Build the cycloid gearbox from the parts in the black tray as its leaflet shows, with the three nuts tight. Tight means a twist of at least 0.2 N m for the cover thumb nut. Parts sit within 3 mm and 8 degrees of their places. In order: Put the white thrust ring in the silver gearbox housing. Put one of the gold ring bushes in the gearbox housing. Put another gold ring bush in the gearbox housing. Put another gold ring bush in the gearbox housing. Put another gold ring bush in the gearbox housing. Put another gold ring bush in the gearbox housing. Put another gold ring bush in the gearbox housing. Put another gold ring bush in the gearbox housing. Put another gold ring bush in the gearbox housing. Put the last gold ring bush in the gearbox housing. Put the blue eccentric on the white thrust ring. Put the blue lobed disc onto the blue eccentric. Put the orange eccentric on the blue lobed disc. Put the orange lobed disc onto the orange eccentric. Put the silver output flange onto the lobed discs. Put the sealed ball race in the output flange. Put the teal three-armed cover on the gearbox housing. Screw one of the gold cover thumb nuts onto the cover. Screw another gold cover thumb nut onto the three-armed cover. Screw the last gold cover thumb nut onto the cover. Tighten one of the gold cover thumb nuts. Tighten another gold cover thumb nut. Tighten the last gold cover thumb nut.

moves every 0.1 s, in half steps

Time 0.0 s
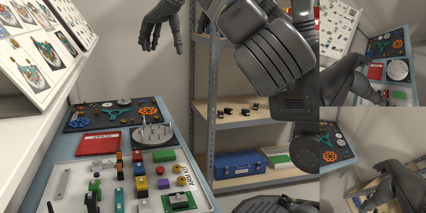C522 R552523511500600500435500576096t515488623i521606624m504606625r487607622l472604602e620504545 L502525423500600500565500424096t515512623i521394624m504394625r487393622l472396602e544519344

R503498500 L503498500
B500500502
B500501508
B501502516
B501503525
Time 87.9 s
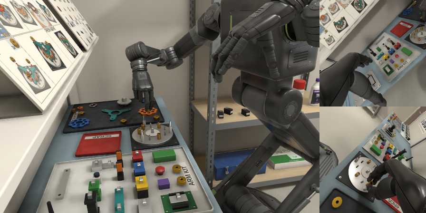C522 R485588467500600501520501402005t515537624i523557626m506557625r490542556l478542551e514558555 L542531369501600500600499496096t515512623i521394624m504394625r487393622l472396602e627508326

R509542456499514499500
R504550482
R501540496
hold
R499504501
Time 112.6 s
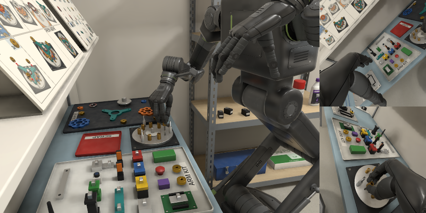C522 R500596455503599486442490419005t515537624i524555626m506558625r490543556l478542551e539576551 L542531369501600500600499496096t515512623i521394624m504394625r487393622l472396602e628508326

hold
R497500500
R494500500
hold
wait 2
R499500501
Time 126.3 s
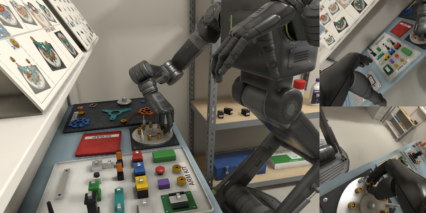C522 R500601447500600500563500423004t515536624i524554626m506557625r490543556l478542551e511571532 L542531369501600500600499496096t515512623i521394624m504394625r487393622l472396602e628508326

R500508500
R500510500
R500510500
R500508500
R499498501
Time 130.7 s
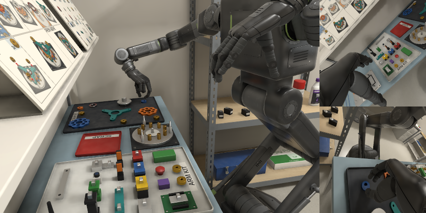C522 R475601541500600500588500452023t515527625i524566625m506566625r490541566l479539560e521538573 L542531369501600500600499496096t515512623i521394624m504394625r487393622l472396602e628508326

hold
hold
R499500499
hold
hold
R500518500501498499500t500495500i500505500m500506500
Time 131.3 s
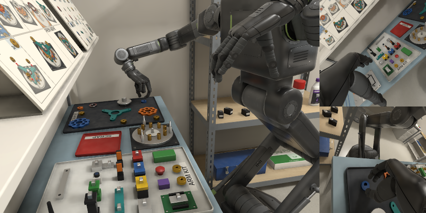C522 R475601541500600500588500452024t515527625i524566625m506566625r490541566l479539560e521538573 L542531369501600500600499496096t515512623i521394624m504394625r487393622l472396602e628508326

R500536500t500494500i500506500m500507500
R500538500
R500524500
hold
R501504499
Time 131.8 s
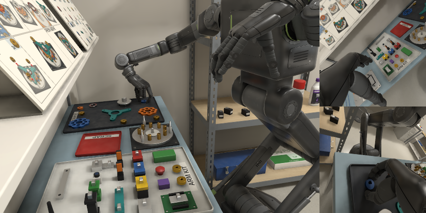C522 R475607541500600500588500453036t515522624i524572625m506572625r490541566l479539560e520542571 L542531369501600500600499496096t515512623i521394624m504394625r487393622l472396602e628508326

hold
hold
Rt500507500i500494500m500495500
Ri500489500m500489500
Ri500494500
Rt500507500i499495500m500495500
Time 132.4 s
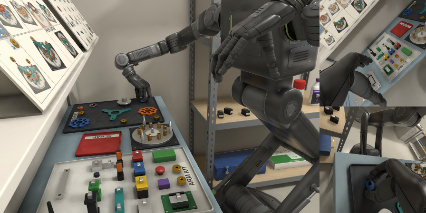C522 R475607541500600501588501453024t515524625i524564626m506563625r490541566l479539560e520542572 L542531369501600500600499496096t515512623i521394624m504394625r487393622l472396602e628508326

Rt500503499i499499500m501500500
Rt501505498i500498499m500499499r500500499l500500499
Rr500500498l500500498
Rt500506499i500498499m500497499
R501500499i500498500m500498500r500500498l500501498
R501494499
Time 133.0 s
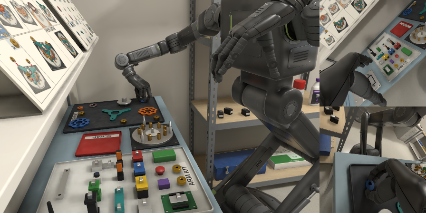C522 R475607541500600501588500453023t515525624i524562625m506563625r490541564l478539558e520542572 L542531369501600500600499496096t515512623i521394624m504394625r487393622l472396602e628508326

R500478497
R500462492500502500500
R504460470500514500500
R508472446500526500500
R510480429500536500500
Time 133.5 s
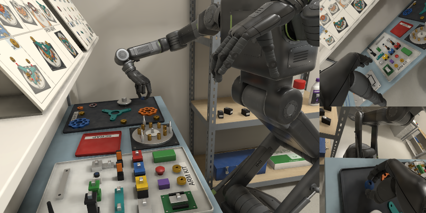C522 R476601535500600501584500445022t515525624i524563626m506563626r490541563l478540557e521539573 L542531369501600500600499496096t515512623i521394624m504394625r487393622l472396602e628508326

R512482422500538500500
R511482419499540499500
R511482419499540499500
R511484419499540501500
R511484419499538501500
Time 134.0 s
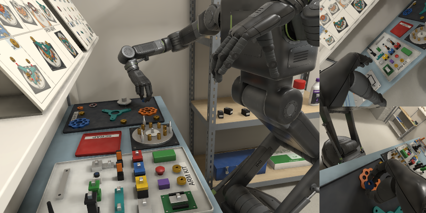C522 R479596516500600501561501420022t514525624i524563626m506563626r490541563l478540557e523540574 L542531369501600500600499496096t515512623i521394624m504394625r487393622l472396602e628508326

R513484418499540499500t501504500i499497500m500497499
R511484419499540499500
R511484419499540501500
R511484419499538501500
R511484419500538500500
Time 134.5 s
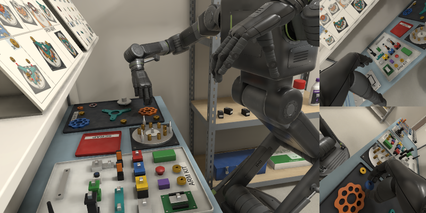C522 R482593495500600501530501405022t515525625i524562626m506563626r490541563l478540557e524544572 L542531369501600500600499496096t515512623i521394624m504394625r487393622l472396602e628508326

R511484419500540500500
R511484419499540501500
R511486419499540501500
R511490419500540500500
R510494421500540500500
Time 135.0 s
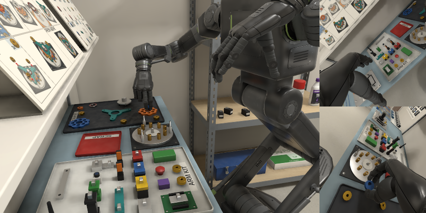C522 R485589477500600501500501400022t515525625i524562626m506563626r490541563l478540557e520553565 L542531369501600500600499496096t515512623i521394624m504394625r487393622l472396602e628508326

R512498422499540499500
R510502423497540500500
R512518425500538500500
R510532429500534500500
R509542448500524500500
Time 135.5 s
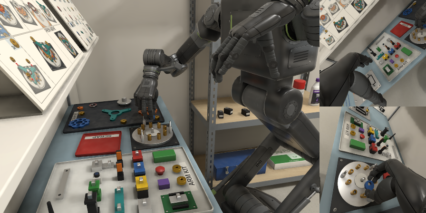C522 R488593455501600501464501407022t515525625i524562626m506563626r490541563l478540557e518567548 L542531369501600500600499496096t515512623i521394624m504394625r487393622l472396602e628508326

R505542472499514501500
R501528490
hold
R499502501
hold
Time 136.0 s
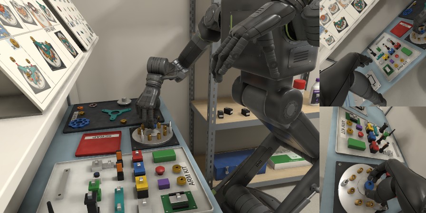C522 R489598451500600500458500409022t515525625i524562626m506563626r490541563l478540557e521571545 L542531369501600500600499496096t515512623i521394624m504394625r487393622l472396602e628508326

hold
hold
hold
R497500503
hold
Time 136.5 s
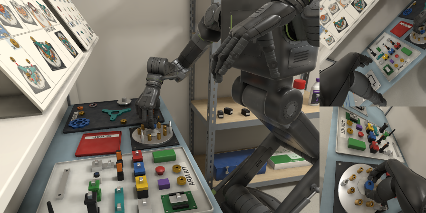C522 R488599451500600500458500409022t515525625i524562626m506562625r490541563l478540557e521571545 L542531369501600500600499496096t515512623i521394624m504394625r487393622l472396602e628508326

hold
hold
R497500500501500499500
R493502499504502496500
R494504497506502494500
R496508499
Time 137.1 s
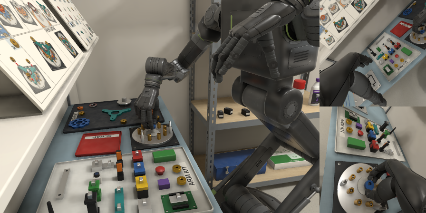C522 R488599451502600502457503410022t515525625i524562626m506562625r490541563l478540557e520571543 L542531369501600500600499496096t515512623i521394624m504394625r487393622l472396602e628508326

R497510500
R499510501
R499510501
R499510501
R499512501
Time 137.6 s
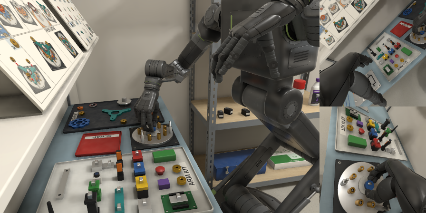C522 R488602451503600503457504410022t515525625i524562626m506562625r490541563l478540557e520572543 L542531369501600500600499496096t515512623i521394624m504394625r487393622l472396602e628508326

R499512501
R499510501
R499510501
R499508501
R499498501
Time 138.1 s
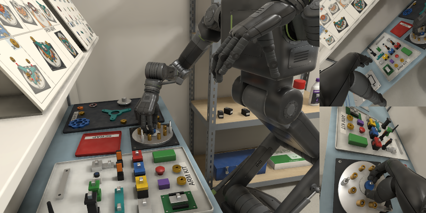C522 R488604451503600502457503410022t515525625i524562626m506562625r490541563l478540557e521572544 L542531369501600500600499496096t515512623i521394624m504394625r487393622l472396602e628508326

hold
R499500501
Rt499505499i500498499
hold
hold
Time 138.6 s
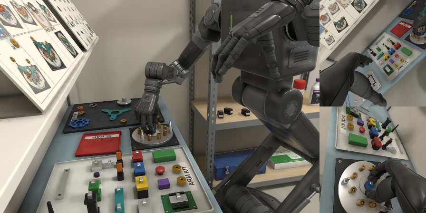C522 R488603451503600503457504410022t515525625i524562626m506562625r490541563l478540557e521572543 L542531369501600500600499496096t515512623i521394624m504394625r487393622l472396602e628508326

R499498501t500503499i500499499m500499499
R499496501t500501500i500499500m500499500
R499494501t500499500i500501500m500501500
R499490501t500498500i500501500m500501500
R499472501t500497500i500502500m500502500
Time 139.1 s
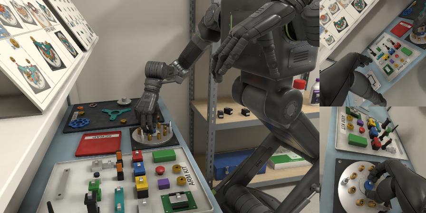C522 R488603451503600503457504410024t515524625i524563626m506563625r490541563l478540557e521572543 L542531369501600500600499496096t515512623i521394624m504394625r487393622l472396602e628508326

R499452501t500497500i500503500m500504500
R499442501t500497500i499507500m500507500r500500502l500500501
R499446501t500500499m500505500
R499464501t500501500r500500502l500500502
Rt500502500
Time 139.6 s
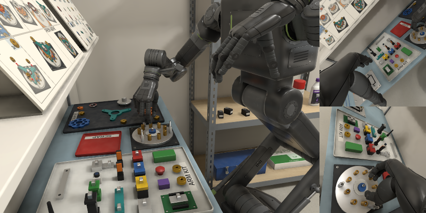C522 R488591451503600503457503410033t515522624i523570626m506570625r490541565l478540558e516570542 L542531369501600500600499496096t515512623i521394624m504394625r487393622l472396602e628508326

Rr500500501
Rl501499501
hold
Rt500499500i500502500
Rt500492501i499510502m499491494
Rt500480501i496523501m499478478
Rt501471499i494528498m500475460
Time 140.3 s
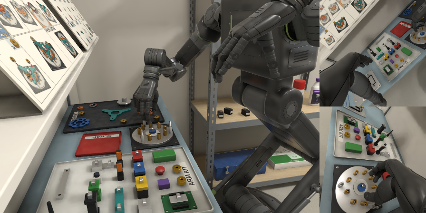C522 R488591451503600503457504410041t515514626i522583628m507558616r490541566l479539560e516569542 L542531369501600500600499496096t515512623i521394624m504394625r487393622l472396602e628508326

Rt501474497i495523496m499485463
Rt500484497m501495478
Ri497505499m501499491
Rm500500495
Rm500501496
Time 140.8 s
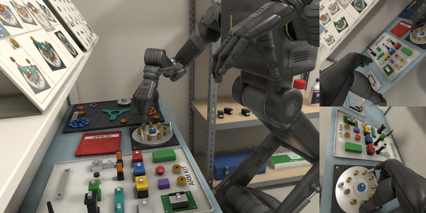C522 R488591451503600503457504410071t515488623i516606624m506543577r490541566l479539560e516569542 L542531369501600500600499496096t515512623i521394624m504394625r487393622l472396602e628508326

R486494506t500505501i499495501
R463488515499504501500t501504501i500497501m500500498r500500499l500500499
R435486526499510501500t500504501m500500499r500499500l500501500
R410492538499514501500r500500501l500500501
R395498543499514501500r500500501l500500501
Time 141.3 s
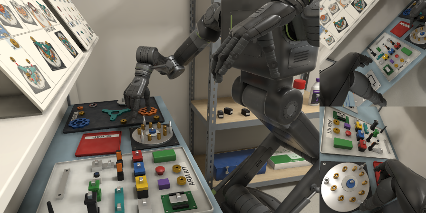C522 R476589456502600502452503412064t515492624i515600625m506543574r490540566l479539560e513566544 L542531369501600500600499496096t515512623i521394624m504394625r487393622l472396602e628508326

R389504546499514501500
R389508546499516501500
R389514546499516501500
R390520544499516501500
R390524544500516503500
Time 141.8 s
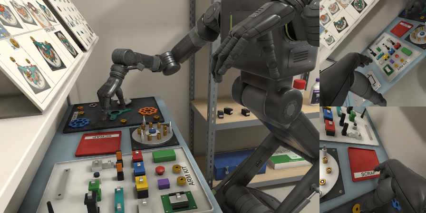C522 R448592467502600501441502419064t515493624i515601625m506543574r490540566l479539560e509562544 L542531369501600500600499496096t515512623i521394624m504394625r487393622l472396602e628508326

R392524543500516503500
R393524544500514503500
R393524544500514503500
R395524543500514503500
R406522537500514503500
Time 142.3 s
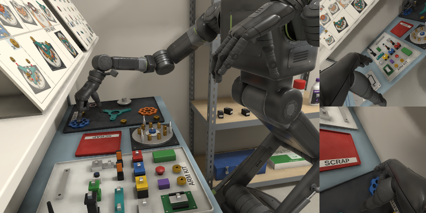C522 R421598478501600500431501427064t515493624i515601625m506543574r490540566l479539560e501559537 L542531369501600500600499496096t515512623i521394624m504394625r487393622l472396602e628508326

R425516528500512503500
R455510518
R480504509
R496500501
hold
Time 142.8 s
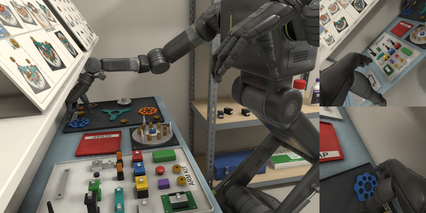C522 R410601483501600500428500431064t515493624i515601625m506543574r490540566l479539560e496556531 L542531369501600500600499496096t515512623i521394624m504394625r487393622l472396602e628508326

hold
hold
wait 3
R503518500500502500500
R504536501
R504538501
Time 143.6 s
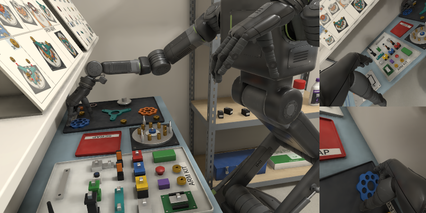C522 R410606483500600500427500432064t515493624i515601625m506543574r490540566l479539560e497557530 L542531369501600500600499496096t515512623i521394624m504394625r487393622l472396602e628508326

R500522500499500501500
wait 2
R501500501
R501500501
hold
Rt500506500i499496500
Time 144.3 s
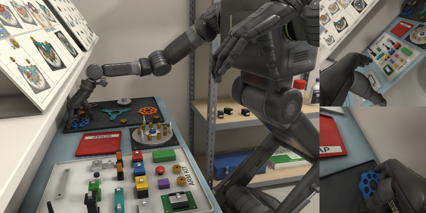C522 R410608482500600500427500432064t515493624i515601625m506543574r490540566l479539560e498558530 L542531369501600500600499496096t515512623i521394624m504394625r487393622l472396602e628508326

Rt500512500i499490500
Rt500511500i500491500
Rt500505500i500494499
Ri500501501r500500499l500500499
Rt500508501i500497502m500500498r500500497l500500497
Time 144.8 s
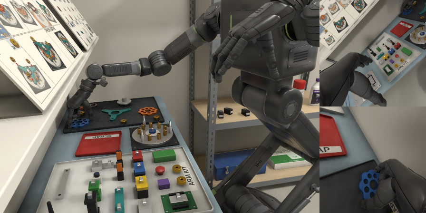C522 R410608483500600500427500432055t515500624i514596626m506543574r490540566l479539559e498558530 L542531369501600500600499496096t515512623i521394624m504394625r487393622l472396602e628508326

Rt501510501i501493502m500500497l501500497
Ri501492501m500500497r500500497
R500498500t501510501i501491501m501500497r500500497l501501497
R500492500t500510501m501500497r500500497
R503476500i500491501m500500497r500500497l500500498
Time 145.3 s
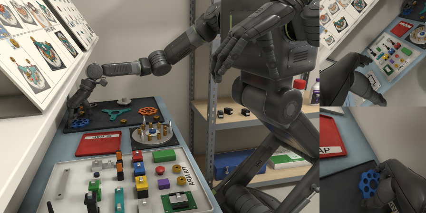C522 R411607482500600500427500432053t515501625i515595626m507543569r490540561l479540555e498558530 L542531369501600500600499496096t515512623i521394624m504394625r487393622l472396602e628508326

R508460497m500500497r500500497l500500498
R538456487500490500500
R570462473500478500500m500500497r500501498l500501498
R594468466500472500500
R603472463500470500500
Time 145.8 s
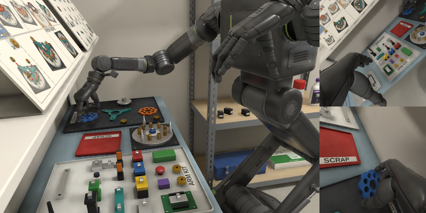C522 R425598477499600500437500422053t515501625i515595626m506544564r491541558l479541552e502559537 L542531369501600500600499496096t515512623i521394624m504394625r487393622l472396602e628508326

R604474462499470499500t501510500m500501498r499501499l500501499
R603474460499470499500
R603472460500470497500
R604474462500468497500m500501500r500501499
R604476462499468499500
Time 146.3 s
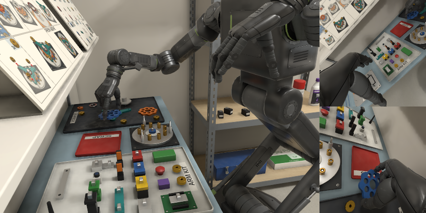C522 R449592468499600500458500409053t515502624i515595626m506545563r490542557l478542551e508561545 L542531369501600500600499496096t515512623i521394624m504394625r487393622l472396602e628508326

R603480460500470500500
R604484459500470500500
R605490460500468497500
R605494460500468497500
R601498462499470499500
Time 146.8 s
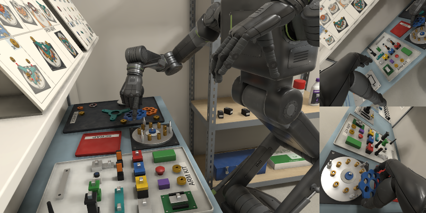C522 R478588457499600500486500401054t515502624i515595626m506545563r490542556l478542551e512563547 L542531369501600500600499496096t515512623i521394624m504394625r487393622l472396602e628508326

R591512466499472499500
R573528473500478500500
R544540484500486500500
R515544493
R500530500
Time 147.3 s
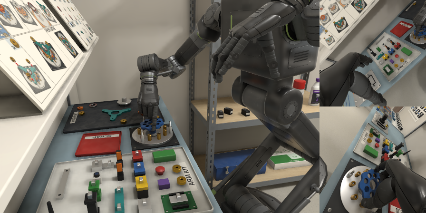C522 R490596452499600500499500400054t515502624i515595626m506545563r490542556l478542551e515567545 L542531369501600500600499496096t515512623i521394624m504394625r487393622l472396602e628508326

hold
R499500501
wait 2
R500498503501500504500
R502500507500500514500
R503504508500500517500
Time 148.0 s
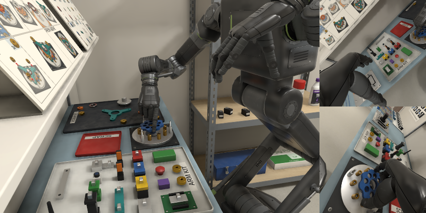C522 R490597452495600500499500400054t515502624i515595626m506545563r490542556l478542551e517567547 L542531369501600500600499496096t515512623i521394624m504394625r487393622l472396602e628508326

R503508506
R501510501501500504500
R499512501
R499512501
R500510500
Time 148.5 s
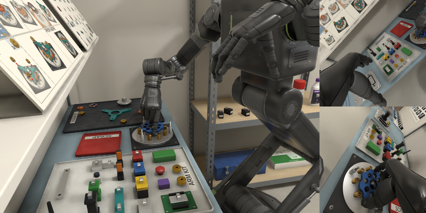C522 R491600453490600501499501400053t515502624i515595626m506545563r490542556l478542551e518568548 L542531369501600500600499496096t515512623i521394624m504394625r487393622l472396602e628508326

R500510500
R500510500
R499510501
R499510501
R499510501
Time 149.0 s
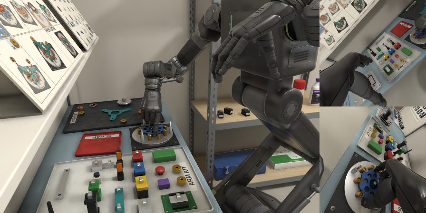C522 R491603453490600501499501400053t515502624i515595626m506545563r490542556l478542551e519568548 L542531369501600500600499496096t515512623i521394624m504394625r487393622l472396602e628508326

R499512501
R499508501
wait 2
Rt500505501i501495501
R500500500t500499500i500499500
R500498500i500501500
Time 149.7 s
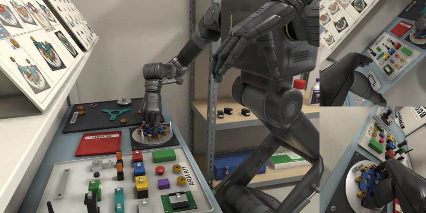C522 R491604453490600501499501400055t515500624i515596626m506545563r490542556l478542551e520569548 L542531369501600500600499496096t515512623i521394624m504394625r487393622l472396602e628508326

R500492500t500499500i500501500
R499480501t500498500i500502500
R499466501
R499452501t500496500i500501500m500499502r500499502l500499501
R499446501t500496500m500499506r500499504
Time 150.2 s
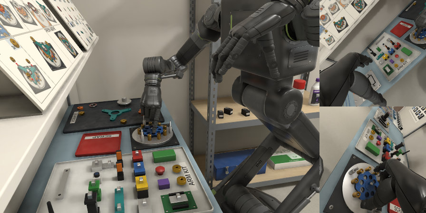C522 R491597453490600501499501400060t515496624i514599626m506545564r490542557l478541552e518567548 L542531369501600500600499496096t515512623i521394624m504394625r487393622l472396602e628508326

R497450500i500499500m500498507r500499503l500498505
R499462499m500499507r500499506l500499504
R500480500m500500505
Rr500500504l501500502
R499498501m500500502r500500502
Rr500500502l500500502
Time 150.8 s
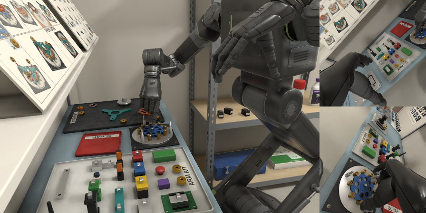C522 R491591453490600501499501400061t515494624i515598626m506543574r490540565l479540557e515565547 L542531369501600500600499496096t515512623i521394624m504394625r487393622l472396602e628508326

Rl500500502
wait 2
Ri502502499m500500504
Rt500498500i504504500m499505523
Rt500495499i507507499m498529543
Rt500494499i507506499m497552542
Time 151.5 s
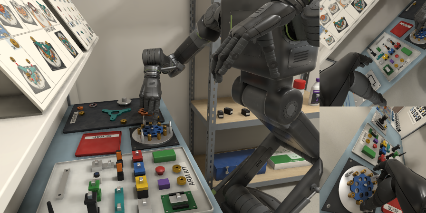C522 R491591453490600501499501400069t515492624i519603625m505550601r490540566l478540559e515565547 L542531369501600500600499496096t515512623i521394624m504394625r487393622l472396602e628508326

Rm499554524
Rm503532506
Rm503515500
hold
R496498504499502499500t500502501i500497501m500496500
